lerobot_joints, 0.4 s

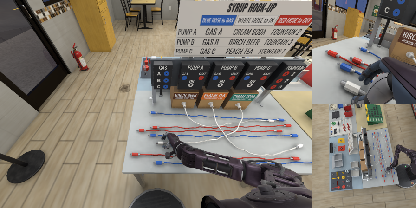R joints 13 50 -64 116 -17 -44 103, 396 -99 22, 21 42 -88, 98 -12 17, 30, tips 13 17 105, 20 59 106, 5 60 105, -8 34 55, -18 33 50. Torso joints 722. Base. Head -9 49. Camera 128 -14 660, 65 -10 -75, -15 -99 0
{"j1.pos": 13.0, "j2.pos": 49.8, "j3.pos": -63.6, "j4.pos": 115.9, "j5.pos": -17.1, "j6.pos": -44.4, "j7.pos": 102.5, "grip.pos": 38, "thumb_x.pos": 12.6, "thumb_y.pos": 17.1, "thumb_z.pos": 105.0, "index_x.pos": 19.7, "index_y.pos": 59.5, "index_z.pos": 105.7, "middle_x.pos": 5.1, "middle_y.pos": 60.3, "middle_z.pos": 105.5, "ring_x.pos": -8.2, "ring_y.pos": 34.3, "ring_z.pos": 55.2, "little_x.pos": -17.6, "little_y.pos": 32.8, "little_z.pos": 50.3, "t1.pos": 721.8, "forward.pos": 0.0, "left.pos": 0.0, "turn_left.pos": 0.0, "pan.pos": -8.7, "tilt.pos": 48.6}

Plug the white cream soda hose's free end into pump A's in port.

{"j1.pos": 13.5, "j2.pos": 48.4, "j3.pos": -64.6, "j4.pos": 113.7, "j5.pos": -18.5, "j6.pos": -43.9, "j7.pos": 103.6, "grip.pos": 16, "thumb_x.pos": 12.5, "thumb_y.pos": 25.8, "thumb_z.pos": 104.9, "index_x.pos": 19.7, "index_y.pos": 48.3, "index_z.pos": 105.8, "middle_x.pos": 5.1, "middle_y.pos": 51.7, "middle_z.pos": 105.5, "ring_x.pos": -8.2, "ring_y.pos": 34.3, "ring_z.pos": 55.3, "little_x.pos": -17.3, "little_y.pos": 32.8, "little_z.pos": 50.3, "t1.pos": 721.8, "forward.pos": 0.1, "left.pos": 0.0, "turn_left.pos": 0.0, "pan.pos": -8.7, "tilt.pos": 48.5}
